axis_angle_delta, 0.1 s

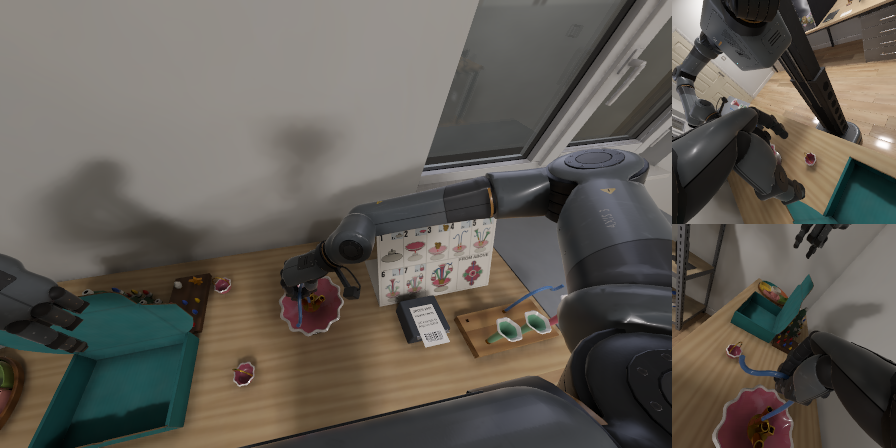R 383 27 274, -1 9 -100, 17 98 8, 0, tips 17 42 122, 24 51 124, 6 49 123, -14 43 56. L 320 386 416, -1 0 -100, 46 89 0, 47, tips 17 -3 124, 27 -89 125, 6 -44 75, -13 -40 66. Base. Head -10 48. Camera 128 -14 796, 66 -12 -74, -18 -98 0

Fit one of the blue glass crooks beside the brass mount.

right position: -0.1 -0.7 -0.2; rotation: -0.62 0.72 0.30 0.1; thumb: 0.2 1.3 -0.6; index: -0.1 -0.8 -0.3; middle: 0.0 -0.6 -0.3; ring: 0.0 0.0 0.0
left position: 0.0 0.0 0.0; gripper: 4.7; thumb: 0.0 0.0 0.0; index: 0.0 0.0 0.0; middle: 0.0 0.0 0.0; ring: 0.0 0.0 -0.1
base: 0.0 0.0 0.0
